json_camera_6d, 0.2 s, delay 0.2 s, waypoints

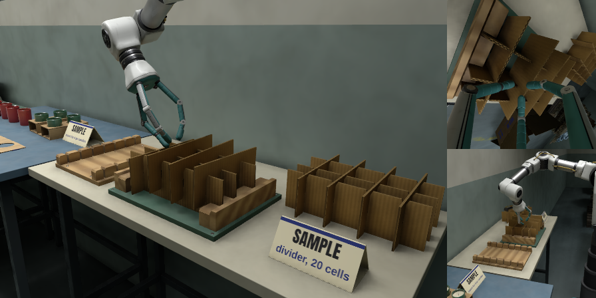R -126 -25 881, 45 89 -11, 63 -41 -66, 27, tips 0 -23 201, 16 9 199, -16 9 200. Camera 380, 1 -95 -30
{"arm": {"position": [-0.126, -0.025, 0.881], "rotation": [0.632, -0.228, 0.741, 0.630, -0.406, -0.662], "gripper": 0.027, "thumb": [0.000, -0.023, 0.201], "index": [0.016, 0.009, 0.199], "middle": [-0.016, 0.009, 0.200]}}

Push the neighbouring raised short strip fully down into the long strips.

{"arm": {"position": [-0.093, -0.031, 0.847], "rotation": [0.634, -0.231, 0.738, 0.625, -0.409, -0.665], "gripper": 0.026, "thumb": [0.000, -0.019, 0.200], "index": [0.016, 0.008, 0.200], "middle": [-0.016, 0.010, 0.199]}}
